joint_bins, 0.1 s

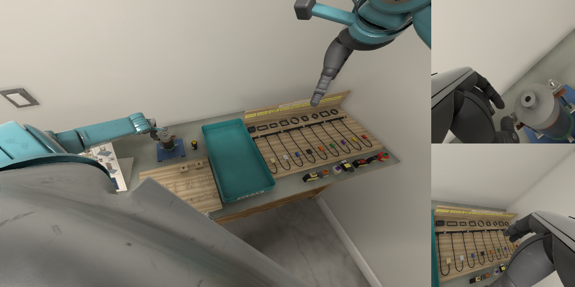R joints 90 5 -63 94 51 -112 73, 458 22 577, 0 0 -100, 100 0 0, 96, tips 15 -12 123, 21 106 124, 4 106 125. L joints -7 60 -16 84 18 -46 75, 362 580 150, 3 1 -100, -67 -74 -3, 7, tips 17 -31 106, 18 -63 108, 7 -44 74. Torso joints 592. Base. Camera 75 41 781, 51 33 -79, 55 -84 0

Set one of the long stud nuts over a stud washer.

128 128 128 128 128 128 128 255 128 128 128 128 128 128 128 128 128 127 129 129 129 128 127 128 19 128 128 128 128 128 128 128 128 128 128 128 128 128
